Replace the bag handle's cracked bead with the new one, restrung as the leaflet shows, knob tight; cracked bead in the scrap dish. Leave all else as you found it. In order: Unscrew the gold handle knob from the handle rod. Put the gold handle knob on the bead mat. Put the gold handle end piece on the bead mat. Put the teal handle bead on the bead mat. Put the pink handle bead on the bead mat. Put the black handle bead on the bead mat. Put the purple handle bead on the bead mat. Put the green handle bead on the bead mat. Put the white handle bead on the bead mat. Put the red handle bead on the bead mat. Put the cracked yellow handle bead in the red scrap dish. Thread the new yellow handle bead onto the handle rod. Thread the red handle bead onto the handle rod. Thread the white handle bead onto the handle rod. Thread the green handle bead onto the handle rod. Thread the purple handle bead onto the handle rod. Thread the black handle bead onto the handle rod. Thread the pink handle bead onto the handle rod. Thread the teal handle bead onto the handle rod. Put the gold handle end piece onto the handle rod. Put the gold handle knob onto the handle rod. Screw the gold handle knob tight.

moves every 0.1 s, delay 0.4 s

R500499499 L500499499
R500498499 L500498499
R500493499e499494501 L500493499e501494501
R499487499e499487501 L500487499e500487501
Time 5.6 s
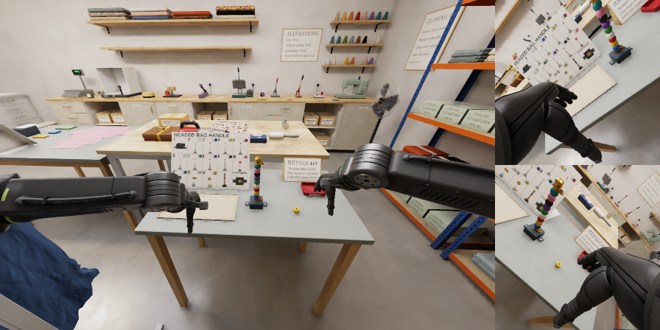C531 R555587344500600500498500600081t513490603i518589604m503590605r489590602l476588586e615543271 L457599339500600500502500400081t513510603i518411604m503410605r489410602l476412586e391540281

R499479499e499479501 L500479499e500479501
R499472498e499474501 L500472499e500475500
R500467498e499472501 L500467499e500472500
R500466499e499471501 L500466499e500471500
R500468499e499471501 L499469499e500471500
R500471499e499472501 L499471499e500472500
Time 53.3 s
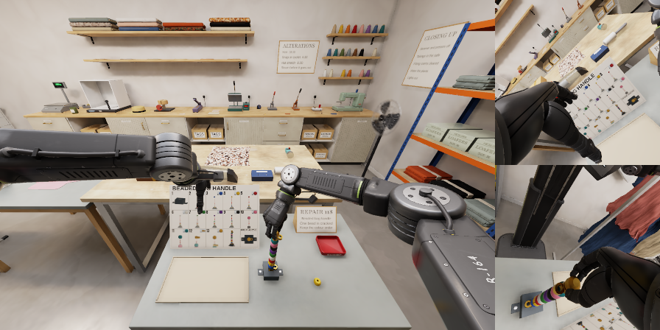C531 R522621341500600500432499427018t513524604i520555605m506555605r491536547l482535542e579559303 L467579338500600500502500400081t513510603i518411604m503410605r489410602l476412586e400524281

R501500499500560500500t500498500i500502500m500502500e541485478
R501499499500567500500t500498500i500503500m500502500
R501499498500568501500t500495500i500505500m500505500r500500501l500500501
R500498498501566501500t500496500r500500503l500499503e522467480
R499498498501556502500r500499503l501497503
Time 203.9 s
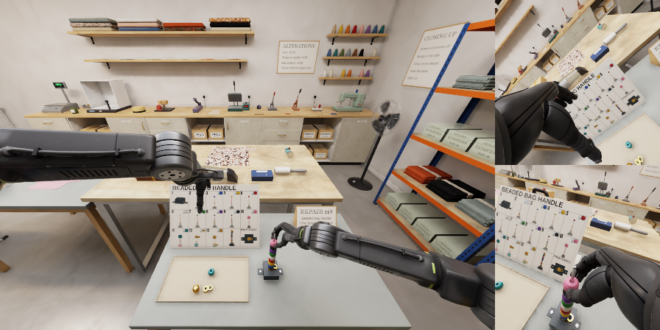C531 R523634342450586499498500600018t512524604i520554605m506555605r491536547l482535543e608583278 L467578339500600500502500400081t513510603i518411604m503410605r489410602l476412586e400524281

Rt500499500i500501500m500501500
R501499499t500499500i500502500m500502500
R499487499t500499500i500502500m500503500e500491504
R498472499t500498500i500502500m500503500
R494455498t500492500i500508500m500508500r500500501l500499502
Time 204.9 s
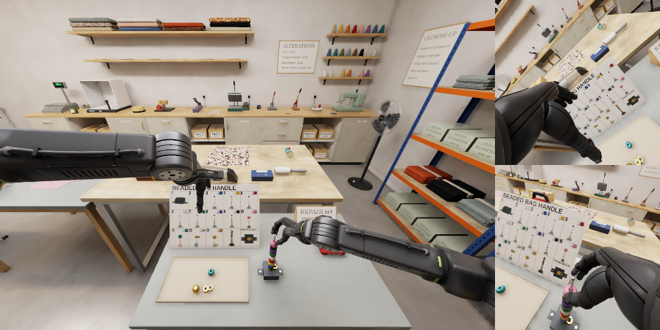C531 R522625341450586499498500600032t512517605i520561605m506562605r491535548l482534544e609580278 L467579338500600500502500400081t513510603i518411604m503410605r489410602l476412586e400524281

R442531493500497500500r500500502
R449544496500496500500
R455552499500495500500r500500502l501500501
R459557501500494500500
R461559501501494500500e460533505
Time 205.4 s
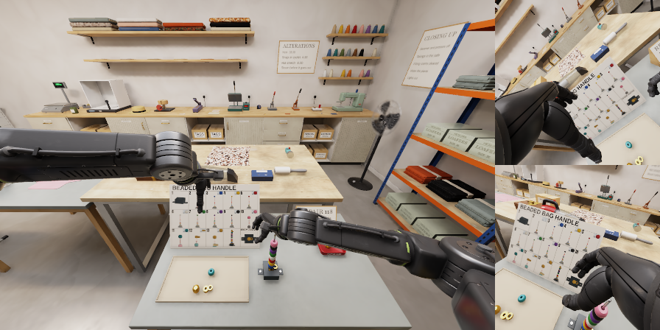C531 R503620338450587498497500600038t513514605i520564605m505565605r491534553l482533549e599580288 L467579338500600500502500400081t513510603i518411604m503410605r489410602l476412586e400524281

R461560502501495500500e459531502
R462560502501495500500e457530500
R462560502501495501500e454529498
R463560502501495500500
R464558502501495500500
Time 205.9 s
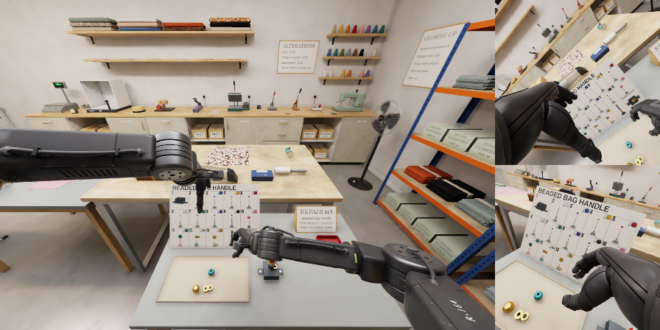C531 R485641338451587494490501599038t513514605i520564605m505565605r491534555l482533550e582593294 L467578338500600500502500400081t513510603i518411604m503410605r489410602l476412586e400524281

R469550501501496500500
R475540501500497500500
R485525500
hold
R499505499501500500500
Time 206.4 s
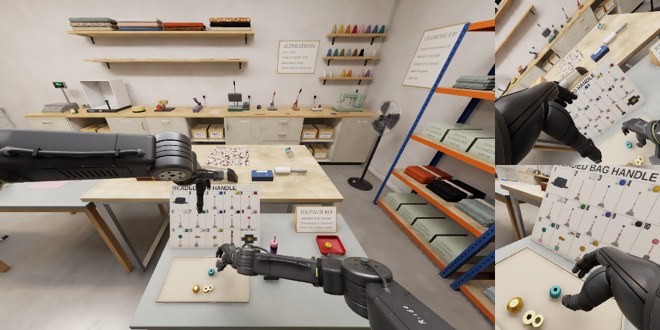C531 R469665340451587491482501598038t513514605i520564605m505565605r491534555l482533550e564604293 L467579338500600500502500400081t513510603i518411604m503410605r489410602l476412586e400524281

R501501499
hold
hold
hold
hold
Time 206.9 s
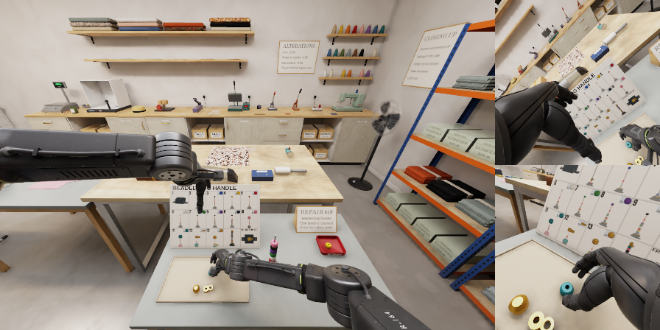C531 R464674340451587490480501598038t513514605i520564605m505565605r491534555l482533550e554609291 L467579338500600500502500400081t513510603i518411604m503410605r489410602l476412586e400524281

hold
R502499500
hold
hold
R501500499
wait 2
R498505498
R495511498
R494515497
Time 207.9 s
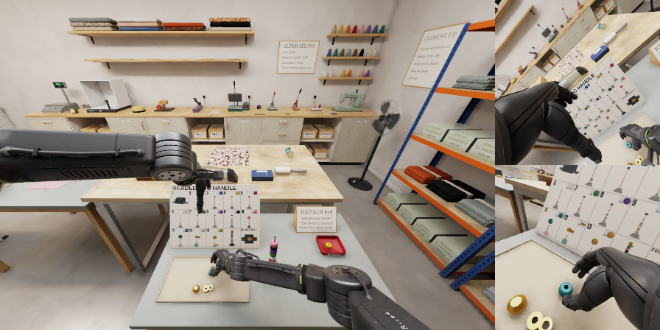C531 R464674340451587490480500598038t513514605i520564605m505565605r491534555l482533550e554609291 L467579338500600500502500400081t513510603i518411604m503410605r489410602l476412586e400524281

R494515497
R496510497
hold
hold
hold
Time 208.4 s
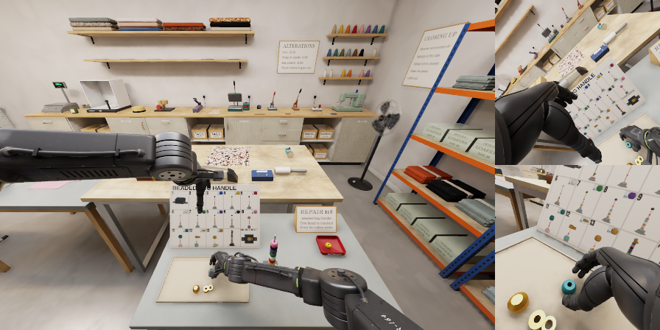C531 R463677340451587490480500598038t513514605i520564605m505565605r491534555l482533550e552610290 L467579338500600500502500400081t513510603i518411604m503410605r489410602l476412586e400524281

hold
R501500500t500506500i500495500m500495500
R501501500t500512500i500489500m500489500
R501501500i500489500m500489500
Rt500505499i500498500m500498500
Rt501510497i499497499m500498499r500500498l500500498
Rt501515495i499494498m500496498
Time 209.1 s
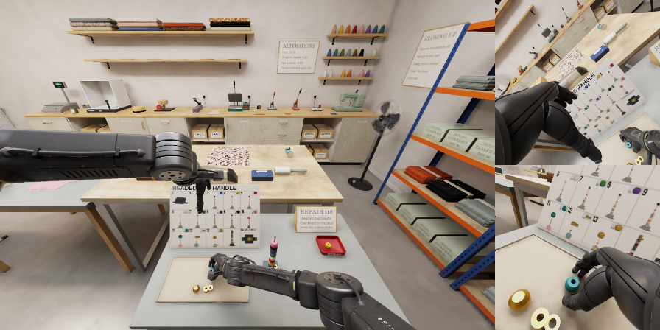C531 R462679340451587490480500598032t513517605i520562605m505562605r491534555l482533550e550611289 L467579338500600500502500400081t513510603i518411604m503410605r489410602l476412586e400524281

Rm500494498r500500497
R501497499t501513496i499491497m500492497l501500498
R501485499r500500498e507492508
R502469499r500500498l501500498e515486513
R510452499r500500498l500500498e528479516
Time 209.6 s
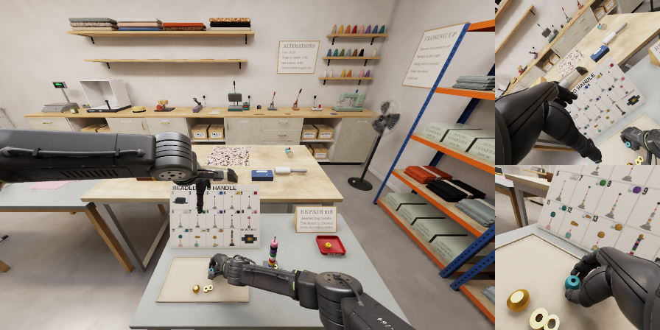C531 R462680340451587490480500598020t513524604i520557606m505557605r491534554l482533549e549611289 L467579338500600500502500400081t513510603i518411604m503410605r489410602l476412586e400524281

R520440499500501500500e539475516
R531435499500503501500r500501498l500500498e547472514
R538434499500504501500
R543435499499504500500
R544435499499504500500r500501498l500501499
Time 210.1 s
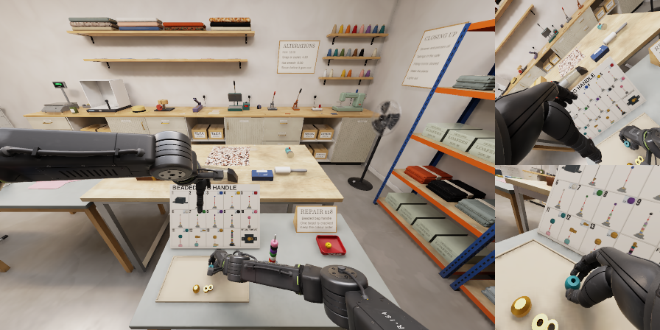C531 R463672340451587490481500598019t513524604i520556605m505556605r492534551l482533546e554608292 L467578338500600500502500400081t513510603i518411604m503410605r489410602l476412586e400524281

R544436499499504500500e546463502
R544436500500504500500e544461500
R545437500500504500500
R548439500500504500500
R555447500499504500500
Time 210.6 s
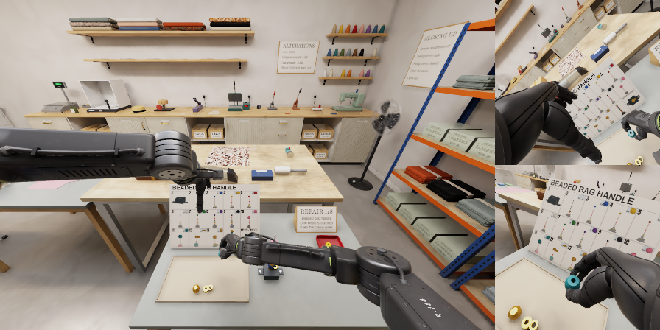C531 R477646340450587493486500599019t513524604i520556605m505556605r492535548l482533544e573597296 L467578338500600500502500400081t513510603i518411604m503410605r489410602l476412586e400524281

R562458500499504500500
R569473500499504500500e551473467
R571485500500503500500e548477462
R559501500500503500500
R543511500
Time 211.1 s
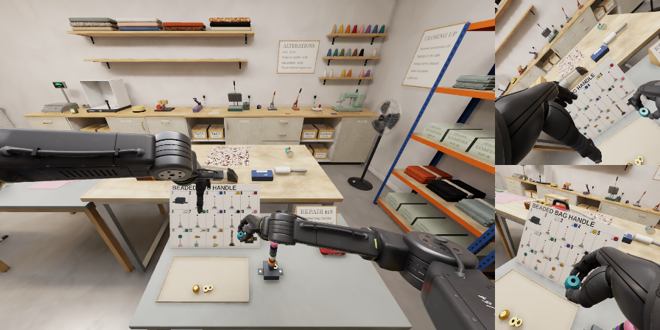C531 R496622341450586497492500600019t513524604i520556605m505556605r492535547l482534543e591582293 L467578338500600500502500400081t513510603i518411604m503410605r489410602l476412586e400524281

R524513499
hold
hold
hold
hold
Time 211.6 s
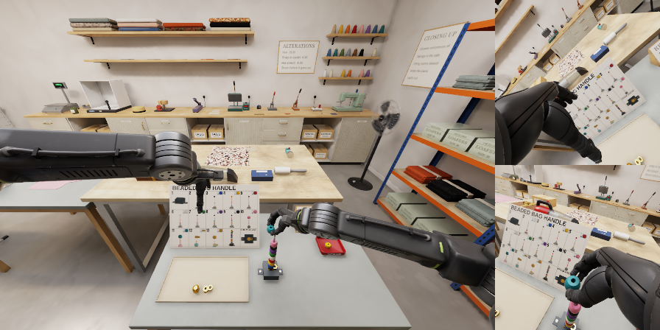C531 R520617341450586499497500600019t513524604i520556605m505556605r492535547l482534543e608575280 L467578338500600500502500400081t513510603i518411604m503410605r490410602l476412586e400524281

R500499499
hold
Rt503513496i498492498r500501499l500501499
R499499499
hold
R499499499
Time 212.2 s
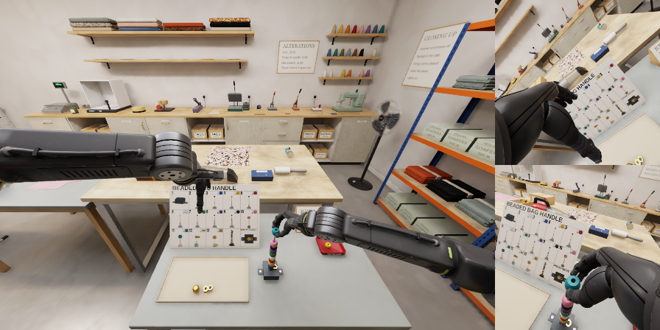C531 R523619341450586499497500600019t513524604i520556605m505556605r492535547l482534543e610575278 L467579338500600500502500400081t513510603i518411604m503410605r489410602l476412586e400524281

hold
Rt500513496i499492498
hold
hold
R499500498
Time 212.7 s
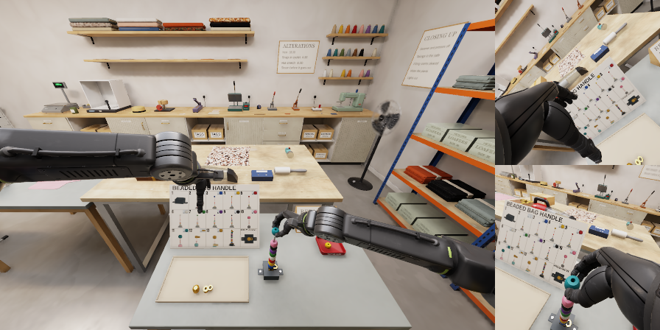C531 R523619341450586499497500600019t514524604i520556605m505555605r492536547l482535542e610575278 L467579338500600500502500400081t513510603i518411604m503410605r489410602l476412586e400524281

R499501498
R500503498
R500504498
R500505499
R500505499
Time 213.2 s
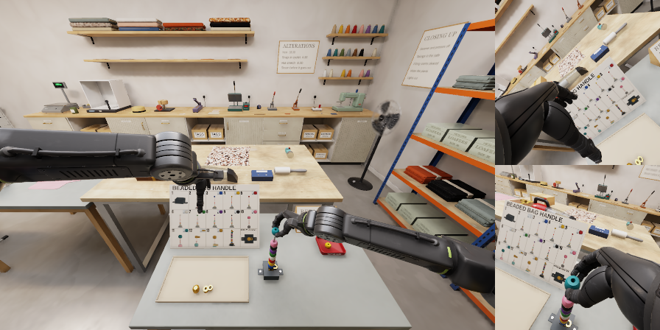C531 R523619341450586499497500600019t514524604i520556605m505555605r492536547l481535542e610575278 L467579338500600500502500400081t513510603i518411604m503410605r489410602l476412586e400524281

hold
hold
Rt499513496
hold
hold
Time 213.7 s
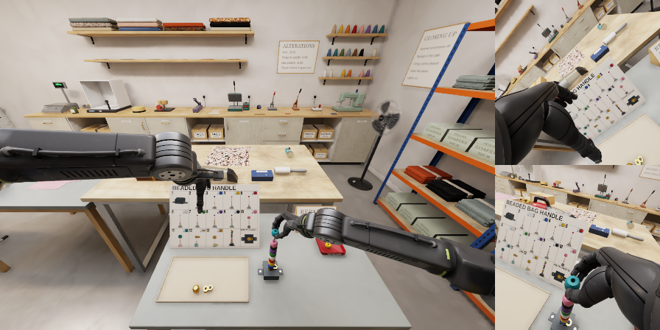C531 R523621341450586499497500600019t513524604i520556605m505555605r492536547l482535542e610576278 L467579338500600500502500400081t513510603i518411604m503410605r489410602l476412586e400524281

R500508498
R500517498
R500523498
R500522499t502513496
R500516498
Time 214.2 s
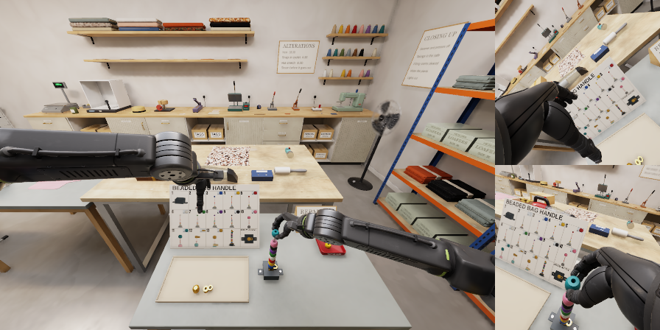C531 R523622341450586499497500600019t512524604i520556605m505555605r492536547l482535542e610577278 L467579338500600500502500400081t513510603i518411604m503410605r489410602l476412586e400524281

hold
hold
hold
hold
hold
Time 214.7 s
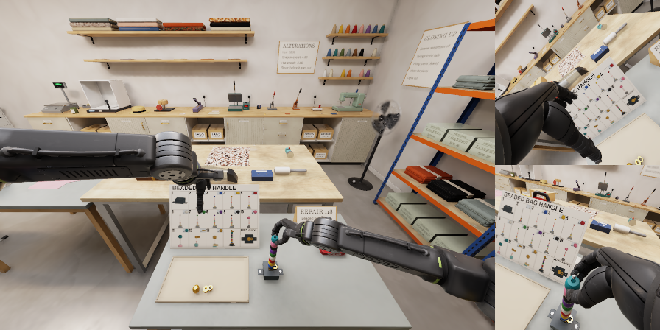C531 R523629341450586498497500600019t512524604i520556605m505555605r492536547l482535542e609580278 L467579338500600500502500400081t513510603i518411604m503410605r489410602l476412586e400524281

Rt501510498i500495499m500495498
R500500499t500503499i500498499m500498499
Rt500499500i500501500m500501500
R500498499t500499500m500501500
R500487500t500499500i499502500m500502500
R497474500t500498500i500503500m500503500
R487464498t500494500i500506500m500506500r500499501l500500501e496485511
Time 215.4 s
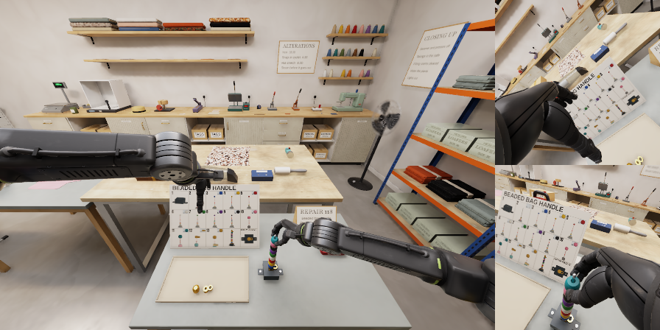C531 R523630341450586499497500600021t512522604i520556605m505556605r492536547l482535542e609580278 L467579338500600500502500400081t513510603i518411604m503410605r489410602l476412586e400524281

R474462495t500493500m500506500l501498502
R457473491i500504500r500500504l500499503
R445489488500500499500m500502500r500499504l501499505
R440508486500499497500r500499506
R441523486501498494500l500499503e452520533
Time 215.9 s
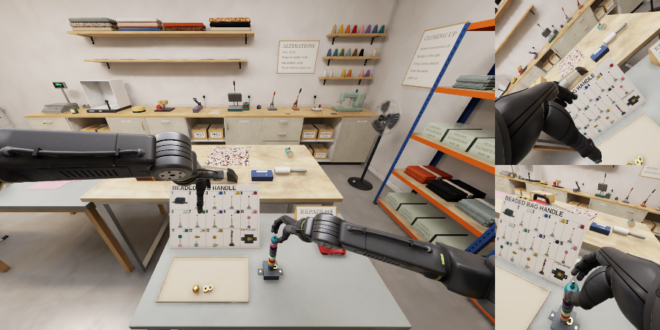C531 R522623341450586499498500600028t512519604i520560605m505560605r492536547l481535543e609578278 L467579338500600500502500400081t513510603i518411604m503410605r489410602l476412586e400524281

R447536486502497490500r500499504l500499502
R453545487502496487500r500500502l500500501
R457551486502495485500l500500501
R459554487502495485500
R459555487502495485500e444524511
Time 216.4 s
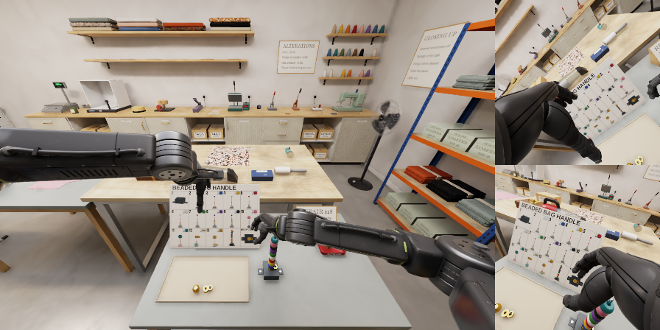C531 R500622337453588498496500600037t512514604i520564605m506564605r492534554l482533548e592582293 L467578338500600500502500400081t513510603i518411604m503410605r489410602l476412586e400524281

R460556487502495485500e442522508
R460556487502495485500m500501500e440521504
R460556487502495485500e438522500
R460555487502495485500e436522495
R461553487503495485500e436521490
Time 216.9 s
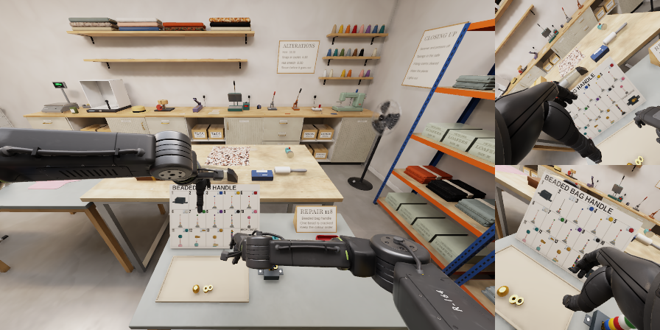C531 R485641333470595498490499600038t512514604i520564605m506564605r492534555l482533550e575591298 L467578338500600500502500400081t513510603i518411604m503410605r489410602l476412586e400524281

R467546489502496487500
R474536491502497490500
R485522494e473512487
Re487508492
hold
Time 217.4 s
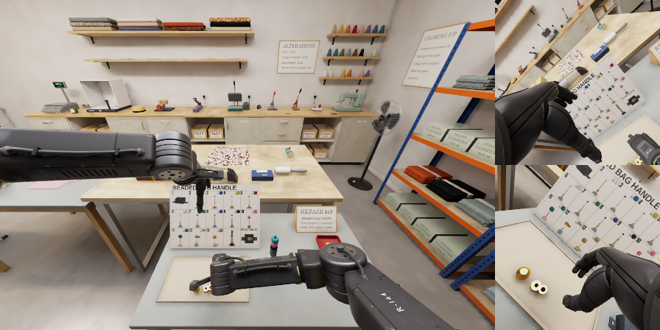C531 R469663328491600498483500599038t512514604i520564605m506565605r492534555l482533550e550599298 L467578338500600500502500400081t513510603i518411604m503410605r489410602l476412586e400524281

R501501499
hold
hold
R499506500500497500500e499507495
R498513500500494500500e499512490
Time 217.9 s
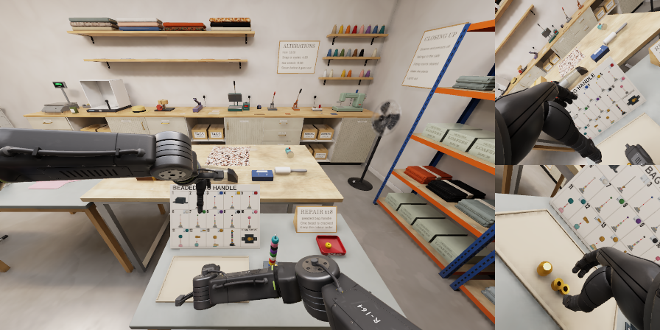C531 R463673326500600500481500598038t512514604i520564605m506565605r492534555l482533550e539604294 L468579338500600500502500400081t513510603i518411604m503410605r489410602l476412586e401524281

R497518499500492500500e498515488
R498518499501492500500e498513489
R499512499e498509492
R500506499
hold
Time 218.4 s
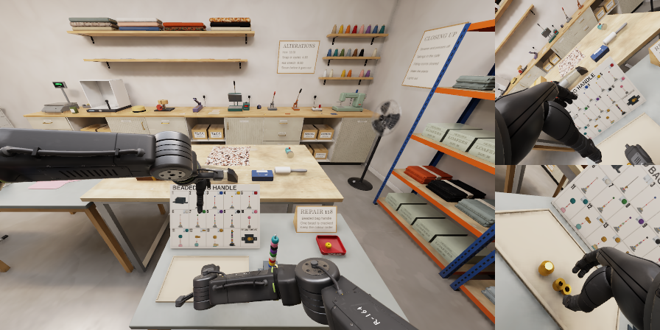C531 R462675326500600500478500598038t512514604i520564605m506565605r492534555l482533550e539606293 L467578338500600500502500400081t513510603i518411604m503410605r489410602l476412586e400524281

hold
hold
hold
hold
hold
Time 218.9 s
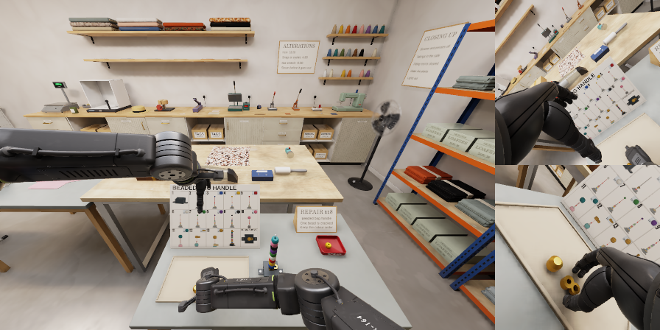C531 R461680326500600500471500596038t512514604i520564605m506565605r492534555l482533550e538609290 L467579338500600500502500400081t513510603i518411604m503410605r489410602l476412586e400524281

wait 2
R502500499t501505500i500495500m500495500
R502501499t501511500i500489500m500489500e501504497
Rt500511500i500488500m500489500e501504497
Rt500510500i500490500m500489500
Rt500503500i500495500m500495500
Rt500499500i500497500m500496500
Rt500503499i499498499m500499499
R501497499t501510497i499496498m499497498r500500498l501501498
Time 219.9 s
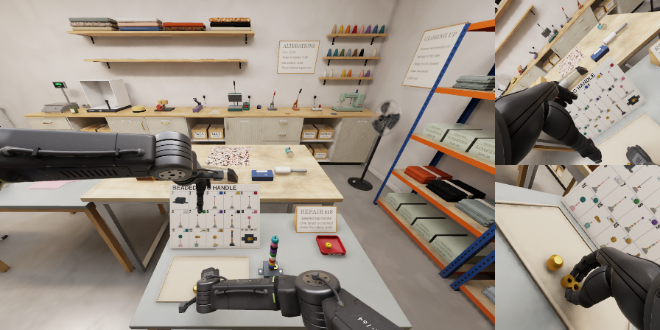C531 R461680326500600500471500596017t513524604i520553605m506554605r492534555l482533550e538610289 L467578338500600500502500400081t513510603i518411604m503410605r489410602l476412586e400524281

R501486499t502515495i499495498m499495497e505500501
R502471500r500500497
R508455501i499493498m500493497l500500498e519486515
R517444504499501500500t501512497r500500498e526478521
R528439507499502500500r500500498l500500498e534474522
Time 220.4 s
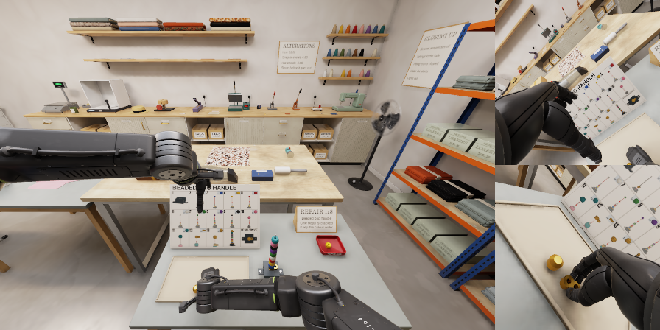C531 R461679326500600500472500596011t513527604i520550605m505551605r492534554l482533548e539610289 L467578338500600500502500400081t513510603i518411604m503410605r489410602l476412586e400524281

R536439508500503500500r500500498l500500498e539472521
R540440509500504500500e541462523
R542440510500504500500t501513496i499494498m500494498r500500498l500501498e539447527
R542440510500504500500e538435527
R543440510499504499500e536428523
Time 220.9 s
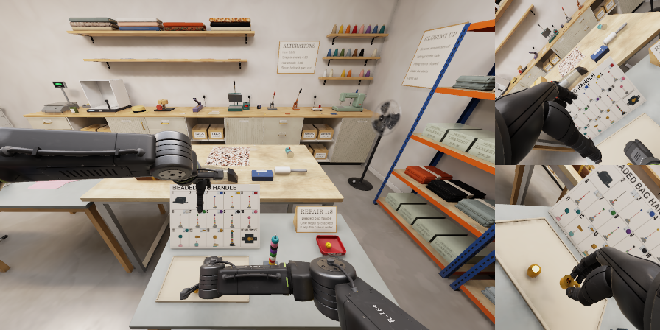C531 R467661327500600500473500596011t513527604i520550605m505551605r492534551l482534546e547605294 L467578338500600500502500400081t513510603i518411604m503410605r489410602l476412586e400524281

R543440509499505499500r499501498l500501499e535423517
R544441509499505499500e533419510
R547444510499505499500e535420502
R551449511499505499500e538422492
R557459513499505500500e541437484
